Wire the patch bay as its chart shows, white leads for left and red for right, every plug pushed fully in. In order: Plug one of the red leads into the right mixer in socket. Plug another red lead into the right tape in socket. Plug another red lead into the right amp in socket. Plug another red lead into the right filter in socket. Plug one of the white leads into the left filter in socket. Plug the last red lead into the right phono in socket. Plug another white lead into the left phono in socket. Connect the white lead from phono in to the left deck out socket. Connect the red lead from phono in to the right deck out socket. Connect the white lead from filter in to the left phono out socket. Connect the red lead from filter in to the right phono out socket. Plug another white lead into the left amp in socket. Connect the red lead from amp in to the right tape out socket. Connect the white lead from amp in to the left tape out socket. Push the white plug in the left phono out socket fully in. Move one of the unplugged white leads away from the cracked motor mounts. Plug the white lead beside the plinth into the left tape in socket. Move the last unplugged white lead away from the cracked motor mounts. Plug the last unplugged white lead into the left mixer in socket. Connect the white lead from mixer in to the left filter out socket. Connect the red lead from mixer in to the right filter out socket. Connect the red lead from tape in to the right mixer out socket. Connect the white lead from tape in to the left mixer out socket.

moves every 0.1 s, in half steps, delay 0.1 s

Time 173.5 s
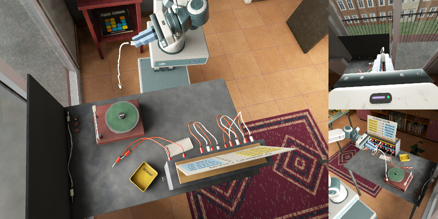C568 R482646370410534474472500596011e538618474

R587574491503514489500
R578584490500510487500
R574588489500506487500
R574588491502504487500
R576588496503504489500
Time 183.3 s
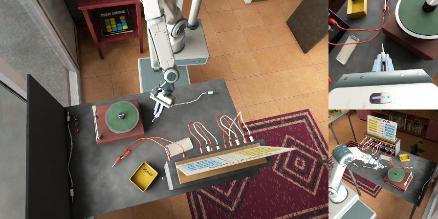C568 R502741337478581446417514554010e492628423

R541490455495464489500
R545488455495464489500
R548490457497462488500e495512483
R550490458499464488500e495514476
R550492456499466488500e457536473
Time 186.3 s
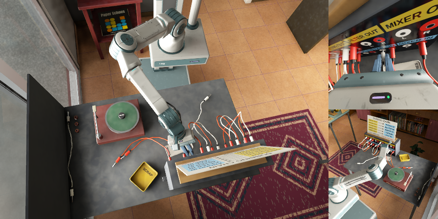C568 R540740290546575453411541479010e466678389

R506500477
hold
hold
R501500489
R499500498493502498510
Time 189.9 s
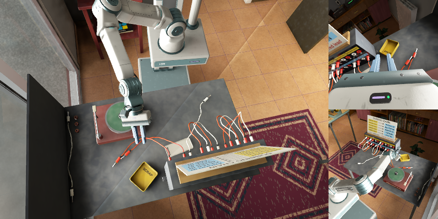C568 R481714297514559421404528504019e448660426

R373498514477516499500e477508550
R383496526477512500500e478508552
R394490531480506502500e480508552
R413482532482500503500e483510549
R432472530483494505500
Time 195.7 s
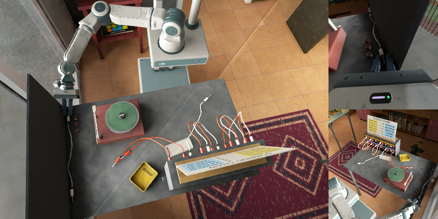C568 R389755342501546411400499499015e428711471

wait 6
R499502498
hold
hold
R501502498
hold
hold
hold
R501504498
hold
R501504498502500499500
hold
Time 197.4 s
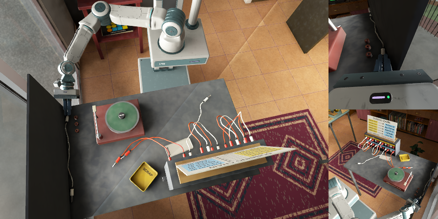C568 R389755342500546411400499499004e428712471

hold
hold
R503504497
R503502497
R506484500
R509458504
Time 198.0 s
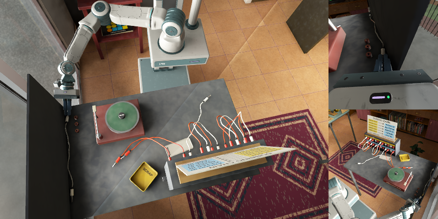C568 R389755342500547411400499499004e428711471

R510428507e510386497
R512410511498502501500e536278458
R510396514498506501500e581218401
R501376518494512500500e604236399
R487336527490522503500e613264431
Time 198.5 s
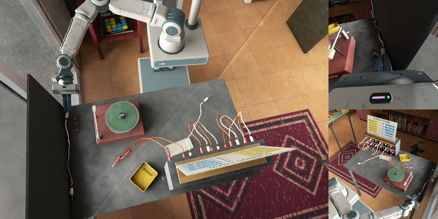C568 R393742343503548412400501496004e431684466

R476302532485528506500
R482304530485528506500
R500354521490518503500
R502394514491514498500
R503388518490514501500
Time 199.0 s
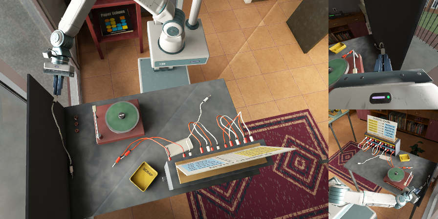C568 R392706349488541410401499512004e454645461

R508384519490516501500
R503388518490516501500
R504388520490516503500
R506388521488518503500
R515390523488522503500
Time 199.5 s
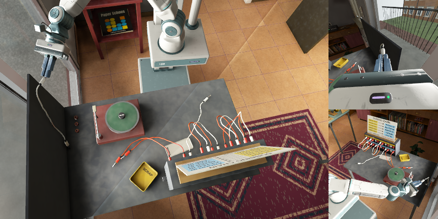C568 R393676354475533409404499527004e470631464

R528394523488526503500
R544402521489530505500
R558416519489534505500
R567440516491532505500
R571458515495530504500e676480404
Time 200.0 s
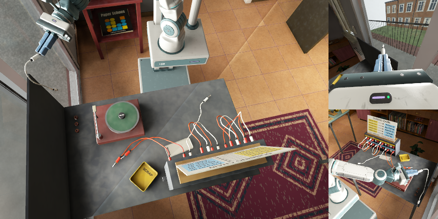C568 R402648360451523416414500550004e500618461

R577468515497530503500e672502412
R592472517497530503500e673522428
R603484516500530500500e666538447
R606496513501528498500
R600504514501524498500
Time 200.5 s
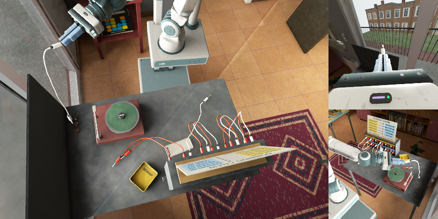C568 R425640364429519432431500572004e546620440

R592502515501522498500
R582500511501520498500
R584502511501520498500e626602426
R595508510503524497500e623628414
R600508512503526495500e611646417
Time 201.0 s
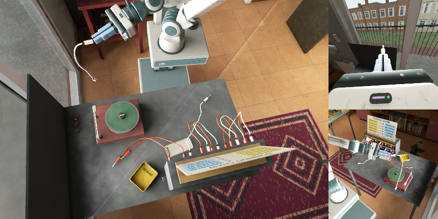C568 R450640368417521447446500584004e579637434

R604510513503526495500e591658421
R605518511503524495500e570656434
R604528507502524493500e556630469
R601542502502520491500e547592511
R598554498502516491500e545568541
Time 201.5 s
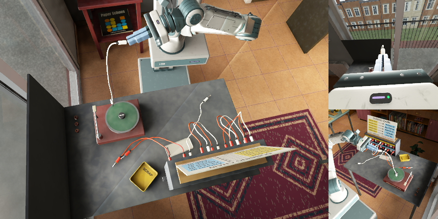C568 R478645371409525468467500594004e601676417

R590566494502514491500e542550557
R583576490504512491500e535536561
R579580491503508489500e528522567
R577582494501506489500e523512572
R575584501502504491500e522508583
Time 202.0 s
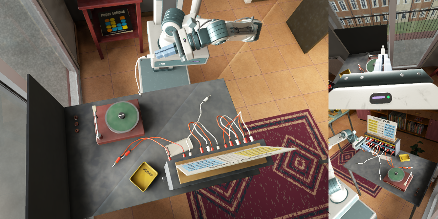C568 R501663369408533480479500598004e612689431

R574584510502502491500e518502589
R574584518e512496597
R573584522500498494500e505486603
R574582524502496493500e498480601
R572582527502496493500e491478590
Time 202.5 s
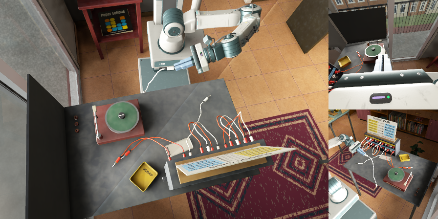C568 R521685372410539481480500598004e616690456

R572582527502496493500e485472586
R572582527500496494500e480466575
R572582527501496496500e477462565
R572584527503496495500e477460549
R572582525502496493500e477458534
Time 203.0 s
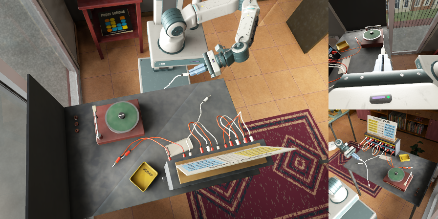C568 R541707379412543478476500597004e612683477

R572582527502496493500e485476525
R572582527500496494500e494502521
R572582527500496494500e496502514
R571582527502498493500e499508511
R570582525503496495500e504518507
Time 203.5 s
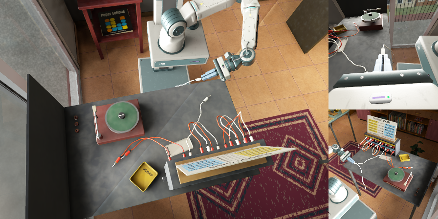C568 R561730385415547476473500596004e609679485

R567580524503496495500e504510499
R561572522502496493500e503508497
R549558519e504514501
R538544516501496496500
R521528508
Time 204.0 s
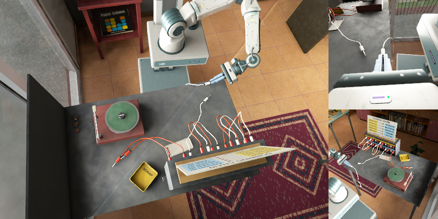C568 R577749391418551474470500595004e610683486

R507512502
hold
hold
hold
hold
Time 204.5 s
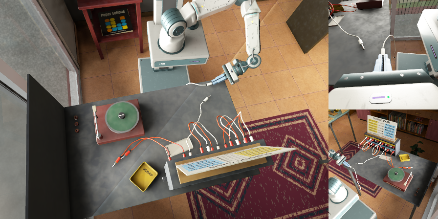C568 R580752393418551473468500595004e610685487

hold
hold
hold
hold
hold
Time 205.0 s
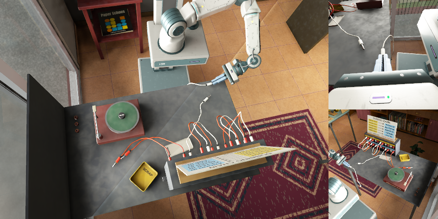C568 R580752393418551473468500595004e610685487

hold
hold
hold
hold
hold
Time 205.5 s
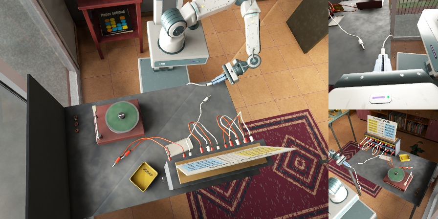C568 R580752393418551473468500595004e610685487

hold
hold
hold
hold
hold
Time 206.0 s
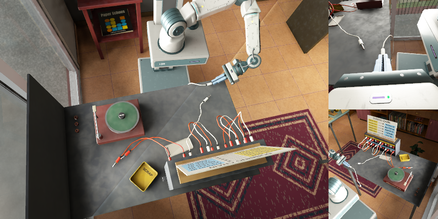C568 R580752393418551473468500595004e610685487

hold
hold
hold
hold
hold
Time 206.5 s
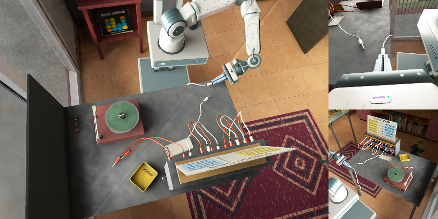C568 R580752393418551473468500595004e610685487

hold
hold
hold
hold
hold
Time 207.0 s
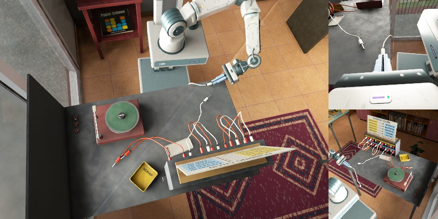C568 R580752393418551473468500595004e610685487

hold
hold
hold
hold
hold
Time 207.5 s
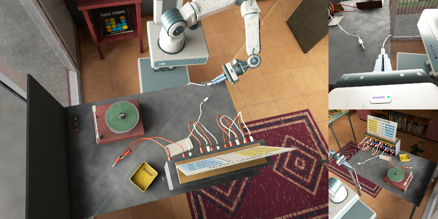C568 R580752393418551473468500595004e610685487

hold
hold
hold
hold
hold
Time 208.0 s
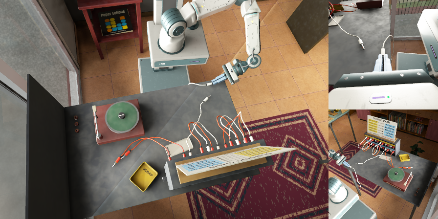C568 R580752393418551473468500595004e610685487

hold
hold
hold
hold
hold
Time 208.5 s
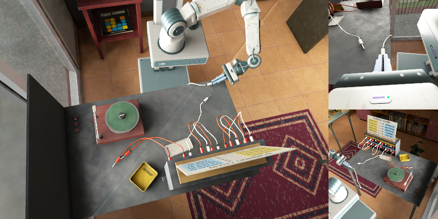C568 R580752393418551473468500595004e610685487

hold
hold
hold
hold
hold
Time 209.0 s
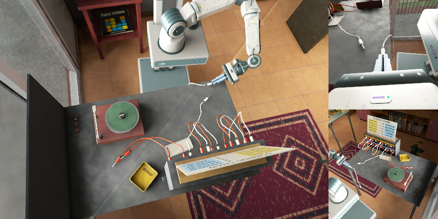C568 R580752393418551473468500595004e610685487

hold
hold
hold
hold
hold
